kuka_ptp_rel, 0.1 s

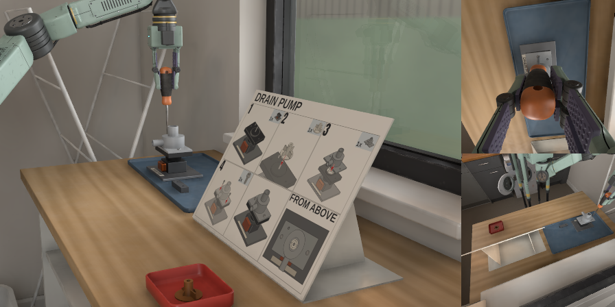R joints -49 119 80 69 66 108 -98, 775 88 247, 1 0 -100, 94 -33 0, 31. Torso joints 620. Base. Camera -20 -1272 403, 58 78 -22, 80 -60 0

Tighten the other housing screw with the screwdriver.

PTP_REL {A1 0.04, A2 -0.80, A3 -1.21, A4 0.24, A5 1.14, A6 0.64, A7 12.08}
GRIP(0.0)
